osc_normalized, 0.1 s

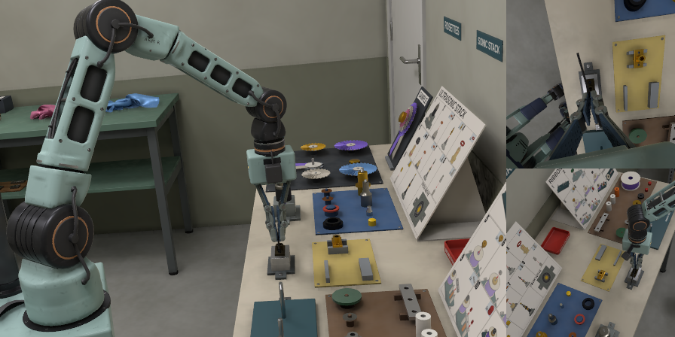R 469 161 85, 0 0 -100, 98 -19 0, 3. Base. Camera 131 -1048 646, 23 92 -31, 96 -27 -10

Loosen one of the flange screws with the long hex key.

[0.000, 0.006, -0.015, 0.000, 0.000, 0.000, 1.00, 0.000, 0.000, 0.000]
